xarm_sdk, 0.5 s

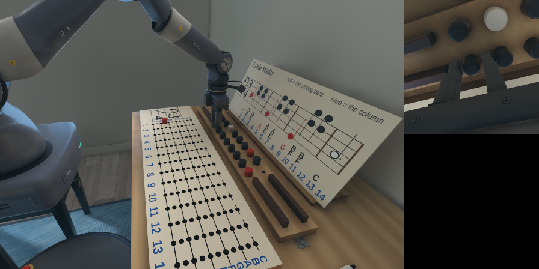R 613 184 17, 0 0 -100, -2 -100 0, 30. Base. Camera 359 -481 383, 25 83 -50, 96 -28 1
arm.set_servo_cartesian([613.1, 184.4, 17.0, -180.0, 0.3, -1.0])
arm.set_gripper_position(231)
base.move(0.0, 0.0, 0.0)

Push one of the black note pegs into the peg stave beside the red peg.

arm.set_servo_cartesian([612.3, 184.8, 21.4, -180.0, 0.3, -1.0])
arm.set_gripper_position(0)
base.move(0.1, 0.0, 0.0)
